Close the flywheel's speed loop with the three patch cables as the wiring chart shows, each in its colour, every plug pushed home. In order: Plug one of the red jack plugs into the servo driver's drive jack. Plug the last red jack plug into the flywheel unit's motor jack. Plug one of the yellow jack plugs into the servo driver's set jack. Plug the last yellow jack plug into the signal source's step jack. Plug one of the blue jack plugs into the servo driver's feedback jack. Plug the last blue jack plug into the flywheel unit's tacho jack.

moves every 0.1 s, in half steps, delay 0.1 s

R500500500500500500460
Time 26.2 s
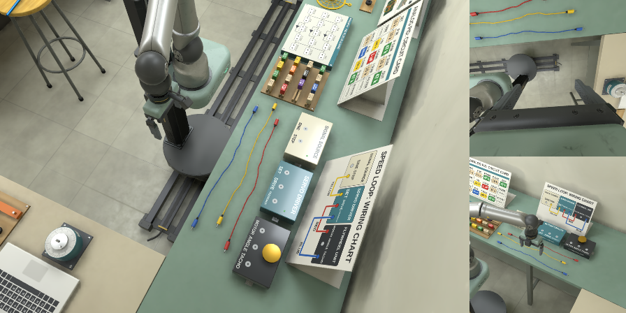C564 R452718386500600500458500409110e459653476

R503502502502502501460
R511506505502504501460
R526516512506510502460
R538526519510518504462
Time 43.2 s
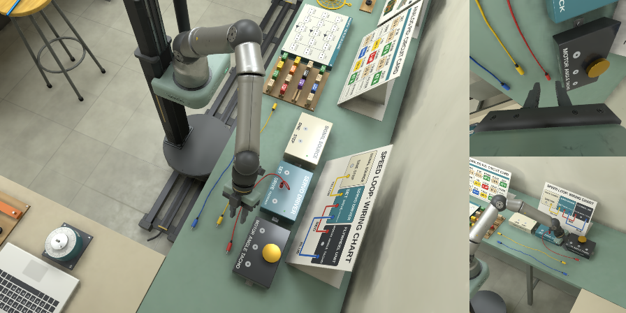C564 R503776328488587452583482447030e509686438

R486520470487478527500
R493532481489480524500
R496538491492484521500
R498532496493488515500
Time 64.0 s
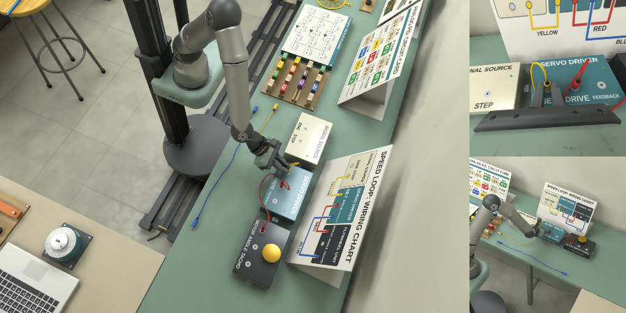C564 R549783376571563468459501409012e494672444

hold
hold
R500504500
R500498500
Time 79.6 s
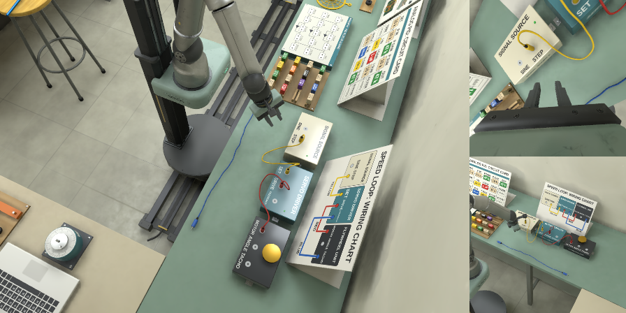C564 R539774423539592495417532454029e476655474

R473504523529520511500
R472504522529520511500
R473504523529522511500
R473504523529522511500
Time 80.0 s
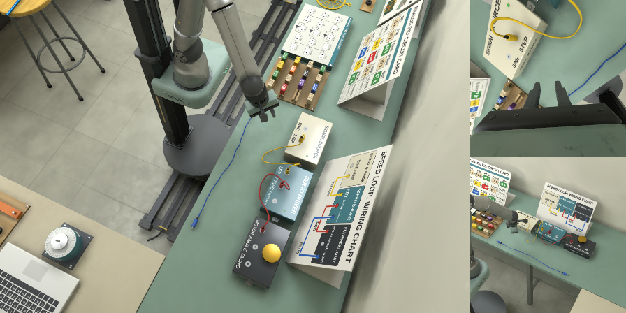C564 R533775428531594510409533476029e476656474

R473504523529520511500
R473502523529520511500
R473502523529520511500
R474502522527520510500
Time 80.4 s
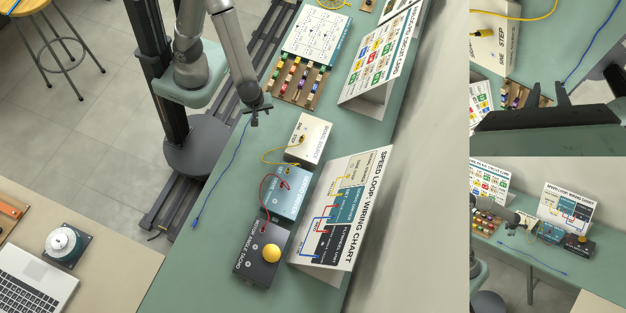C564 R527775433526593526404528498029e478656472

R474502522529522511500
R473502523529522511500
R477506521529520511500
R481516519530520509500
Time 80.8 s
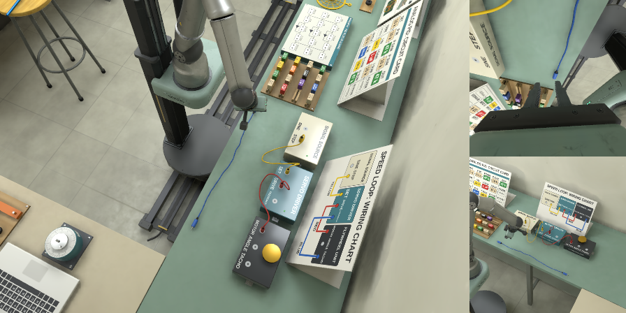C564 R521776438524588541403518519029e480657469

R486526515527520510500
R491534511523518508500
R497536505519514507500e533526455
R499528502513510506500
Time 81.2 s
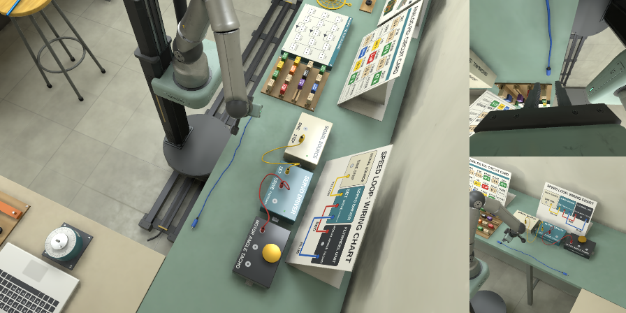C564 R518781442525580554407505536029e487662462

R499516502508506503500
R501508503504502500500
hold
hold
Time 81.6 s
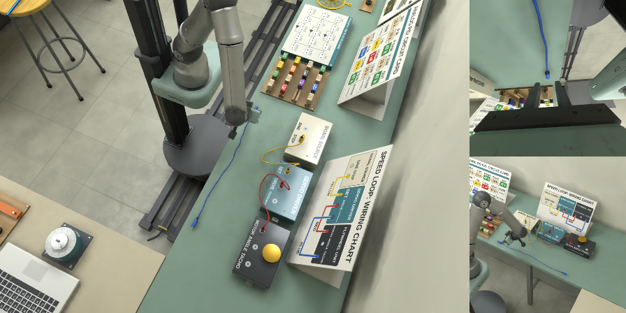C564 R518785442526576559409500540029e491665456

R501504503
R503508507
R506516516500502500500
R509524523
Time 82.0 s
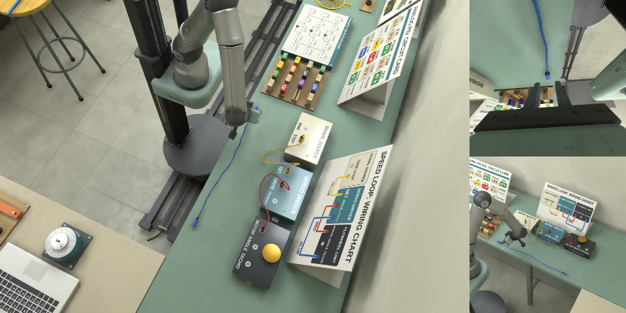C564 R518786443526576559409500541029e492665456

R513530527500502500500
R514532530500502500500
R512530526
R511526521500502500500
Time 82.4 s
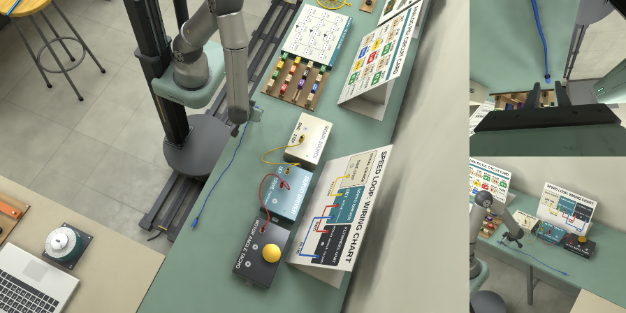C564 R520793449527576559409500542029e495668455

R508522517
R506516513
R504510509
R501508506
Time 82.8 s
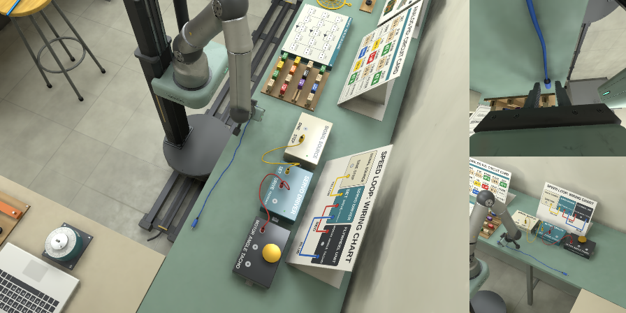C564 R522797453528576558410500543029e498670453

hold
hold
R500500500500500500470
hold
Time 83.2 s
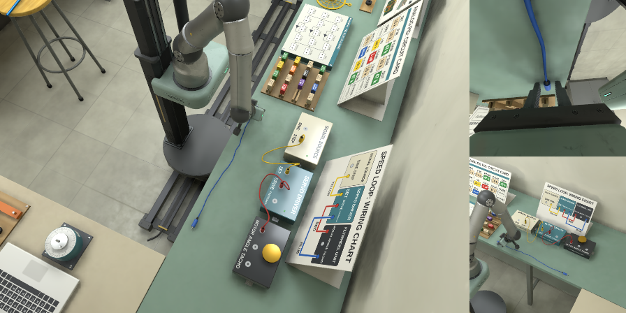C564 R522798453528576558410500543029e499670453

hold
hold
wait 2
R501492498496498500500
R501484498494496498500
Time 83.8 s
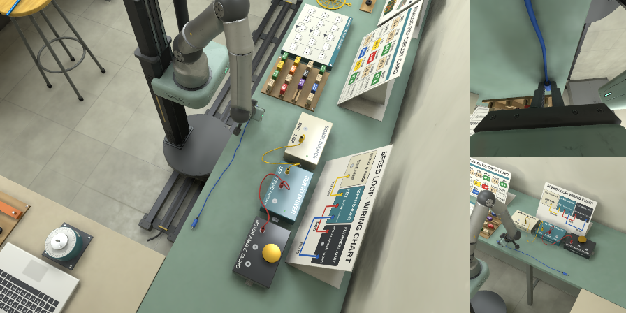C564 R522799453528576558410500543012e499670453

R499472494490494496500
R500462488487490494500
R498454480481484493500
R500450469477482492500
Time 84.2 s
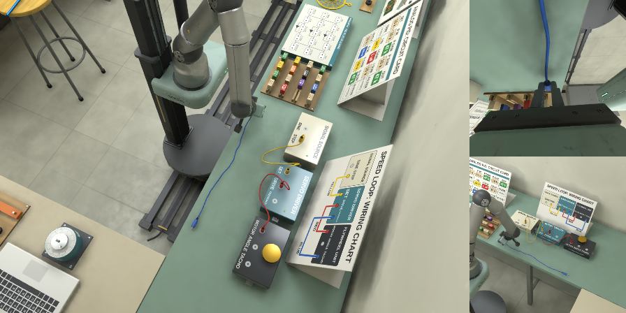C564 R523793452527580554408505538012e493665459

R501448458475480491500
R502452449475480491500
R502462440473480490500
R503472436470480491500
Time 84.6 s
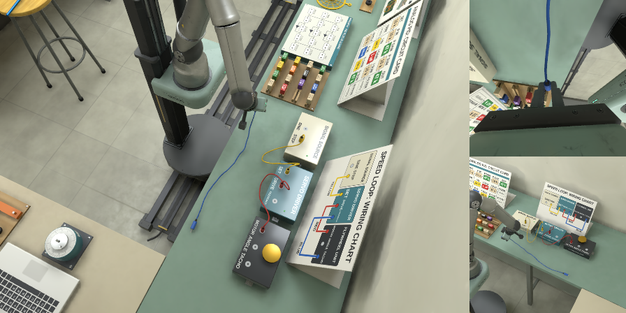C564 R523782443525587542404518522012e483659467

R502480430470478491500
R502486426473478490500
R503492424473480490500
R503494424471480489500
